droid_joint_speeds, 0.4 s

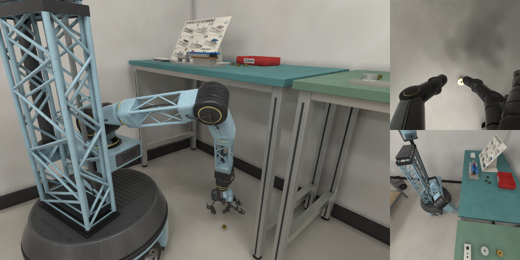R joints 80 72 32 110 -81 21 64, 437 -408 95, 14 11 -98, 62 -79 0, 34, tips 0 -30 176, 30 125 157, 0 28 178, -30 124 158. Torso joints 11. Base. Camera -510 -825 951, 80 49 -35, 53 -85 1

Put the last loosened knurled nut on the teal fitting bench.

[-0.01, -0.04, 0.08, -0.02, -0.14, 0.33, 0.05, 0.78, 0.000, 0.000, 0.000, 0.000, 0.000, 0.000, 0.000, 0.000, 0.000, 0.000, 0.000, 0.000, 0.001, 0.000, 0.000, 0.000]
